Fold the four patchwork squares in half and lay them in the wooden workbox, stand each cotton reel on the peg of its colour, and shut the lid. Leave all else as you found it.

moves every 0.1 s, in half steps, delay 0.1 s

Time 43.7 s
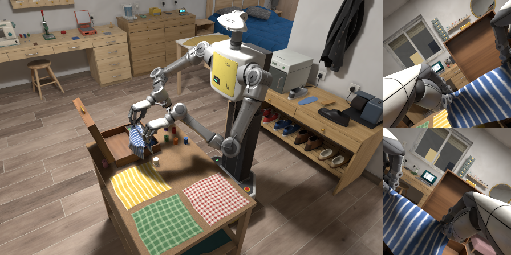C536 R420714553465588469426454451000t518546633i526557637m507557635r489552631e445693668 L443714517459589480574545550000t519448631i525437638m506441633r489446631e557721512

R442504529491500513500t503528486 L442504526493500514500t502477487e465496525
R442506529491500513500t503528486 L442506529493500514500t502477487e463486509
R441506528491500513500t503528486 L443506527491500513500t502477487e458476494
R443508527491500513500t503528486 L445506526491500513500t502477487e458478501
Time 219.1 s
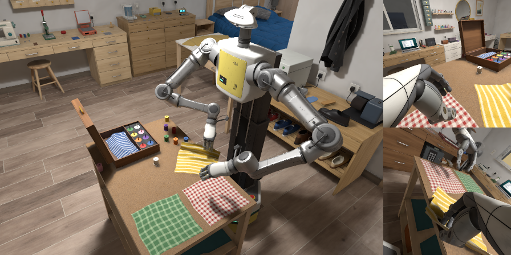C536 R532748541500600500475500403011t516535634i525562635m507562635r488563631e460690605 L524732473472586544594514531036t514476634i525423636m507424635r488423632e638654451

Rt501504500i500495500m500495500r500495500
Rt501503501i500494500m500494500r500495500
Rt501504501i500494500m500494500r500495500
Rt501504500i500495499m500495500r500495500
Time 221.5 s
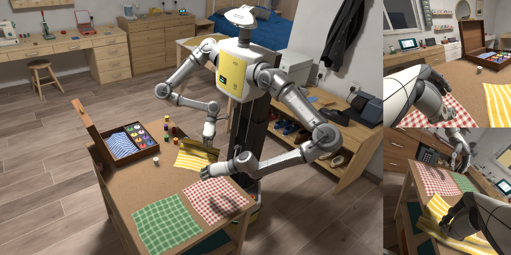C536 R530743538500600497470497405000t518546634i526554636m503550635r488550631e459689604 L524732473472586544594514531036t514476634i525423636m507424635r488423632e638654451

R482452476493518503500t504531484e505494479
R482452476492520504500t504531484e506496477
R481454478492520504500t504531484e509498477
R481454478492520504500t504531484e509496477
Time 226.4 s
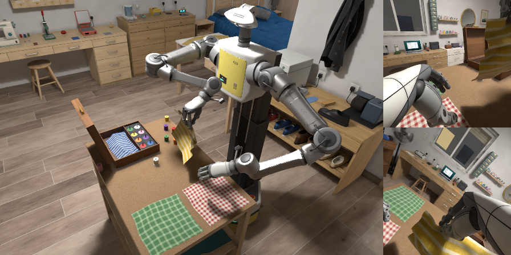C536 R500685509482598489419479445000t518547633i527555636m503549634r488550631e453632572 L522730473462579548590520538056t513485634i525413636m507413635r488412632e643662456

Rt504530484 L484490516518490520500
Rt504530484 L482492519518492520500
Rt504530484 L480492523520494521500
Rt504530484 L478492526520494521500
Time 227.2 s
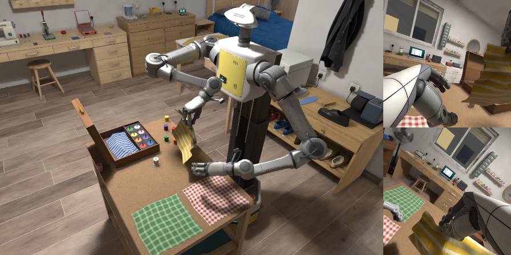C536 R500685509482598489419479445000t518547633i527555636m503549634r488550631e453632572 L513726482439549562579531552057t513486634i525413636m507412635r488412632e646692479

Rt504530484 L470496540514508522500
Rt504530484 L467498545514508519500
Rt504530484 L465498551510508514500
Rt504530484 L464500553509506508500e463536526
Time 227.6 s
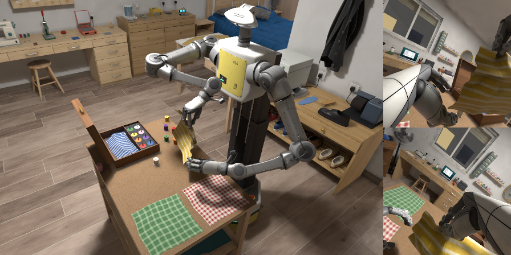C536 R500685509482598489419479445000t518547633i527555636m503549634r488550631e453632572 L506725491437533570577537552057t513486634i525413636m507412635r488412632e639703488

Rt504530484 L470500547e470528523
Rt504530484 L476500539502502501500
Rt504530484 L483500529
Rt504530484 L488500521
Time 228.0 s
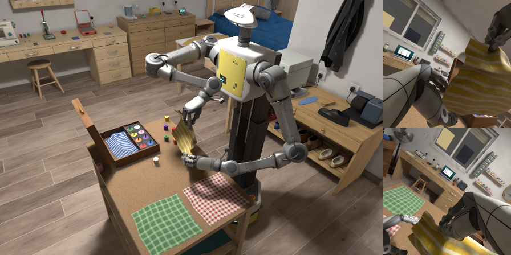C536 R500685510482598489419479445000t518547633i527555636m503549634r488550631e453632572 L500725499438529573577537551057t513486634i525413636m507412635r488412632e634709492

Rt504530484
Rt504530484
Rt504530484
Rt504530484
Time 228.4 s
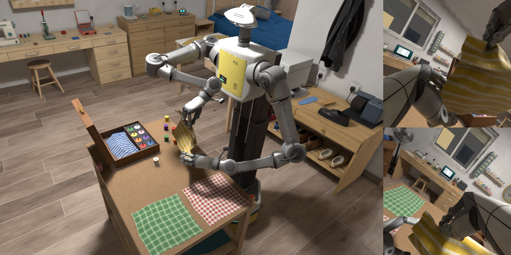C536 R500685509482598489419479445000t518547633i527555636m503549634r488550631e453632572 L499726501438529573578537551057t513486634i525413636m507412635r488412632e632710493

Rt504530484
Rt504530484 Lt501497500i500503500m500503500r500503500
Rt504530484 Lt501495500i500505500m500505500r500505500
Rt504530484 Lt501495500i500505500m500505500r500505500
Rt504530484 Lt501496500i500506500m500505500r500505500
Rt504530484 Lt501496500i500506500m500505500r500505500
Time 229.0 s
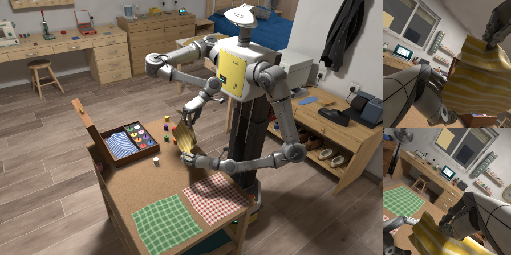C536 R500685509482598489419479445000t518547633i527555636m503549634r488550631e453632572 L499726501438529573578537551047t513481634i525418636m507417635r488417632e632710493

Rt504530484 Lt501496500i500506500m500505500r500506500
Rt504530484 Lt501496500i500506500m500505500r500506500
Rt504530484 Lt501495500i500506500m500505500r500506500
Rt504530484 Lt501495500i500506500m500505500r500506500
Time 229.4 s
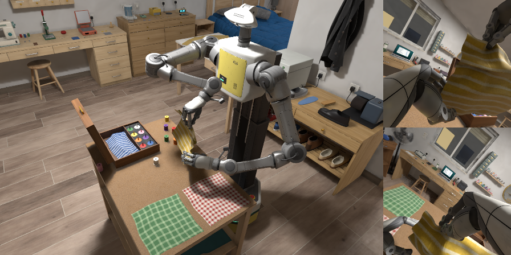C536 R500685509482598489419479445000t518547633i527555636m503549634r488550631e453632572 L499726501438529573578537551035t514476634i525426636m507424635r488424632e632710493

Rt504530484 Lt501495500i500506500m500505500r500506500
Rt504530484 Lt501495500i500506500m500505500r500506500
Rt504530484 Lt501495500i500506500m500505500r500506500
Rt504530484 Lt501495500i500506500m500505500r500506500
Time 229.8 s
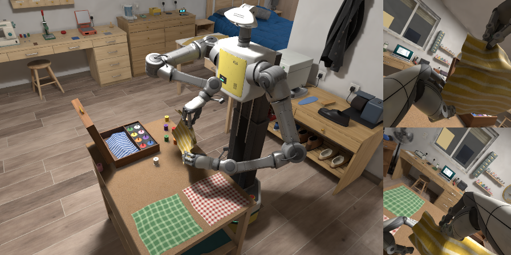C536 R500685509482598489419479445000t518547633i527555636m503549634r488550631e453632572 L499726501438529573578537551024t515471634i525432636m507429636r488431632e632710493

Rt504530484 Lt501495500i500506500m500506500r500506500
Rt504530484 Lt501495500i500507500m500506500r500506500
Rt504530484 Lt501495500i500507500m500506500r500506500
Rt504530484 Lt501495500i500507499m500506500r500506500
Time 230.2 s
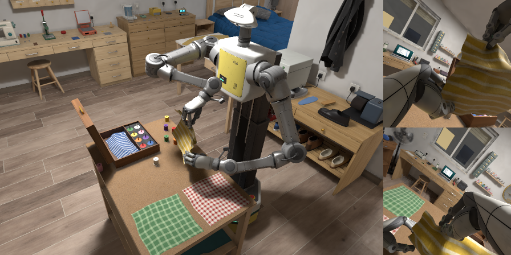C536 R500685509482598489419479445000t518547633i527555636m503549634r488550631e453632572 L499726501438529573578537551009t516464634i525441636m507437636r488439632e632710493

Rt504530484 Lt501495500i500507499m500506500r500506499
Rt504530484 Lt501495500m500506500r500506499
Rt504530484 Lt501495500m500506500
Rt504530484 Lt501494499m500506499
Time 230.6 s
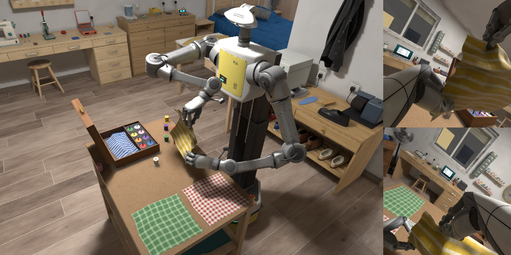C536 R500685509482598489419479445000t518547633i527555636m503549634r488550631e453632572 L499726501438529573578537551000t517460635i525447635m507444636r488447631e632710493

Rt504530484 Lt501493498i499504499m500503498
Rt504530484 Lt502479493i497511496m499507496
Rt504530484 Lt504468486i495517492m499510494
Rt504530484 Lt505463482i493520490m498513493
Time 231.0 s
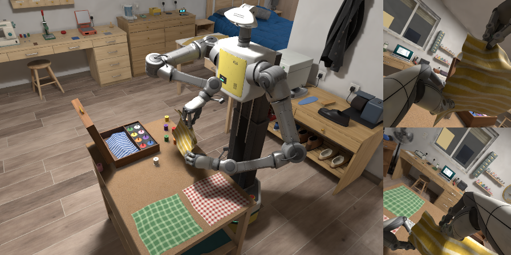C536 R500685509482598489419479445000t518547633i527555636m503549634r488550631e453632572 L499726501438529573578537551000t517459635i526447635m507445636r488448631e632710493

Rt504530484 Lt504465482
Rt504530484 Lt504466483
Rt504530484 Lt504467483m503507496
Rt504530484 Lt504467483
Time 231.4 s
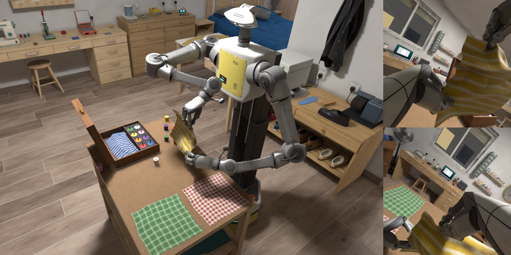C536 R500685509482598489419479445000t518547633i527555636m503549634r488550631e453632572 L499726501438529573578537551000t517456634i526447635m503450634r488449630e632710493

Rt504530484 Lt504467483
Rt504530484 Lt504467483
Rt504530484 Lt504467483
Rt504530484 Lt504467483
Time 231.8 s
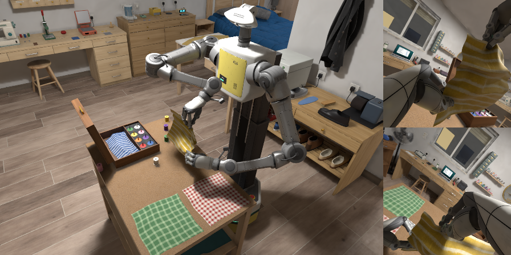C536 R500685509482598489419479445000t518547633i527555636m503549634r488550631e453632572 L499726501438529573578537551000t517456634i526447635m508449635r488448631e632710493

Rt504530484 Lt504467483
Rt504530484 Lt504467483
Rt504530484 Lt504467483
R501498503499500497500t504530484e500490500 L501500503503500499500t504467483
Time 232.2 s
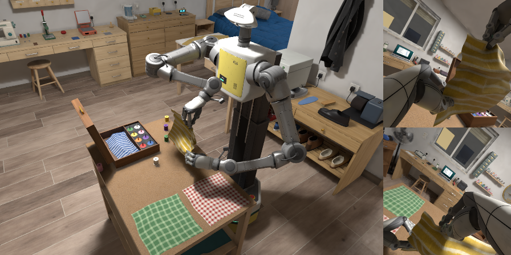C536 R500685509482598489419479445000t518547633i527555636m503549634r488550631e453632572 L499726501438529573578537551000t517456634i526447635m508449635r488448631e632710493

R501496503t504530484e496476502 L501502503504500498500t504467483
R499494504501500498500t504530484e498470499 L502502504503500495500t504467483
R501492503502502497500t504530484e499472497 L503504502504500493500t504467483
R501490503502502497500t504530484e498472499 L503504502506500492500t504467483
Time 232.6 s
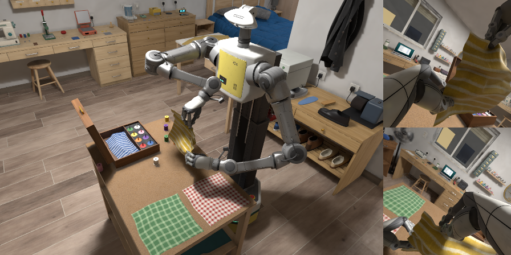C536 R500685510484598489419480445000t518547633i527555636m503549634r488550631e452628572 L499726502439529573578535552000t517456634i526447635m508449635r488448631e633710492

R501492503502500497500t504530484e499472502 L502506504506500492500t504467483
R501492503502500497500t504530484e496470502 L502506504506500492500t504467483
R499492502502500494500t504530484e499470504 L502506501506500492500t504467483
R499492502t504530484e499474504 L502506501506500492500t504467483
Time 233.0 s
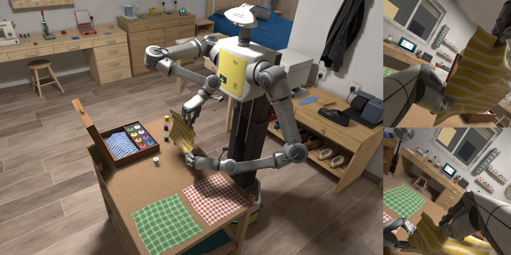C536 R500683509486599491418483446000t518547633i527555636m503549634r488550631e452622572 L500728502440529575580528553000t517456634i526447635m508449635r488448631e633707490

R501492503502500497500t504530484e498474503 L502504501504500493500t504467483
Rt504530484e503472499 L502502504503500495500t504467483
Rt503530484 L502500504501500496500t504467483
R499498504t503530484e503488499 Lt504467483
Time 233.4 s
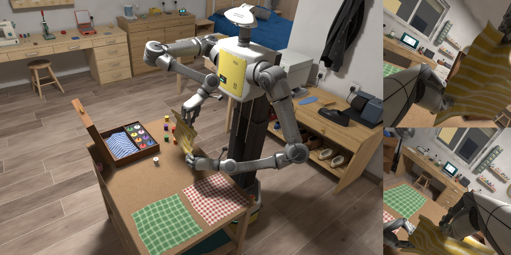C536 R500682509489599492417486445000t518547633i527555636m503549634r488550631e453616572 L500729502442529576581522554000t517456634i526447635m508449635r488448631e633706488

Rt503530484 Lt504467483
Rt503530484 Lt504467483
R502498504t503530484 L501500503t504467483
Rt503530484 Lt504467483
Rt503530484 Lt504467483
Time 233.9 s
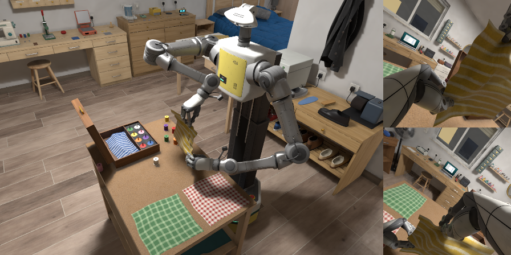C536 R500682509489599492417486445000t518547633i527555636m503549634r488550631e453615572 L500729502442530576581521554000t517456634i526447635m508449635r488448631e633705487

Rt503530484 Lt504467483
R502498504t503530484 Lt504467483
Rt503530484 Lt504467483
Rt503530484 Lt504467483
Rt503530484 Lt504467483
Rt503530484 Lt504467483i493520490
Rt503530484 Lt503474488i495515493m498504497r500497501
Rt503530484 Lt500494496i498498499m499492500r500491501
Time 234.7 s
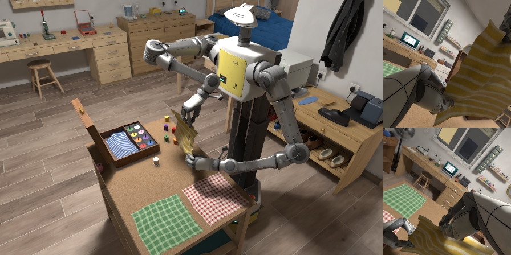C536 R500682510489599492417486445000t518547633i527555636m503549634r488550631e453615572 L500729502442530576581521554000t518456634i526447636m508449635r488448631e633705487

Rt503530484 Lt497514500i500483500m501478502r500480501
Rt503530484 Lt497520501i502483500m500477502
Rt503530484 Lt496522502i501482499m499481501r500491499
Rt503530485 Lt498510500i501491499r500493499
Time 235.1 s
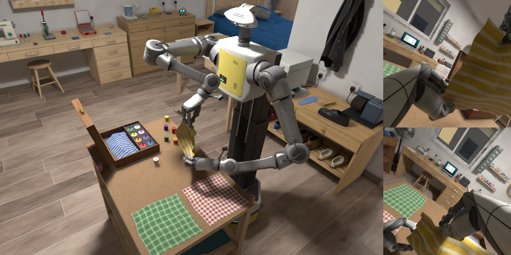C536 R500682510489599492417486445000t518547633i527555636m503549634r488550631e453615572 L500729502442530576581521554024t515469634i524429636m507428636r488430632e633705487

Rt503530485 Lt500502500i501497500m500498500
Rt503530484 Li500501500
Rt503530484
Rt503530484
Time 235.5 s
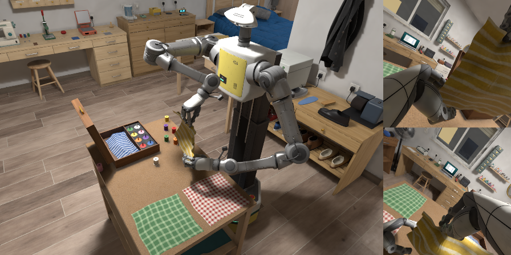C536 R500682510489599492417486445000t518548633i527555636m503549634r488550631e453615572 L500729502442530576581521554034t514475634i525424635m507424635r488424631e633705487

Rt503530484
Rt503530484
Rt503530484 L505496496
Rt503530484 L512496486
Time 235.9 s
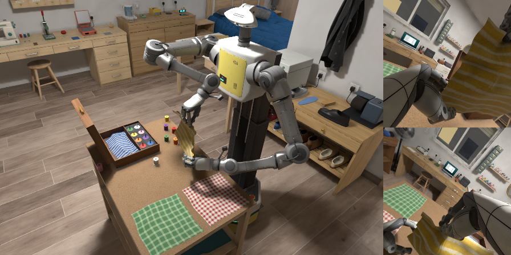C536 R500682510489599492417486445000t518548633i527555636m503549634r488550631e453615572 L500729502442530576581521554034t514474634i525424635m507424635r488424631e633705487

Rt503530484 L521494473
Rt503530484 L529492461
Rt503530484 L537488453495498497500
Rt503530484 L542486449486496493500
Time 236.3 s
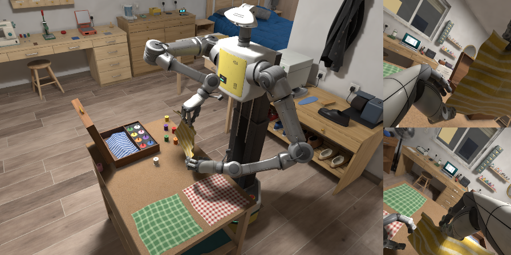C536 R500682510489599492417486445000t518548633i527555636m503549634r488550631e453615572 L504728496442530576581521554034t514474634i525424635m507424635r488424631e636702485

Rt503530484 L543486452480494491500
Rt503530484 L539486456478494490500
Rt503530484 L539488461477494487500
Rt503530484 L539488461477496487500
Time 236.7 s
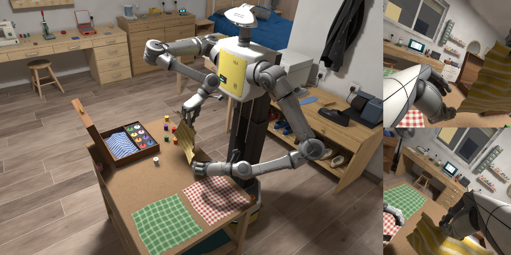C536 R500682510489599492417486445000t518548633i527555636m503549634r488550631e453615572 L513726484442545568581523554034t514474634i525424635m507424635r488424631e644693479

Rt503530484 L539488461478496485500
Rt503530484 L537492463481494485500
Rt503530484 L533492469483494486500
Rt503530484 L527494477486496485500
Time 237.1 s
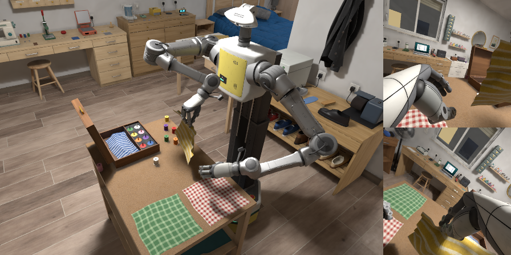C536 R500682509489599492417486445000t518548633i527555636m503549634r488550631e453615572 L521725475445560558581523554034t514474634i525424635m507424635r488424631e651680472

Rt503530484 L520494485489496488500
Rt503530484 L514496490491498492500
Rt503530484 L508498496
Rt503530484 L504498501498500499500
